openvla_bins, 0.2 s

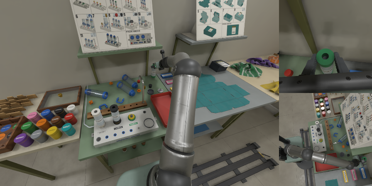R 133 -238 941, -37 -8 93, 89 -31 33, 41. Base. Camera 603, 0 -73 -69

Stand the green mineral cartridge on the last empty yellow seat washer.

134 138 98 124 117 113 86 128 128 128
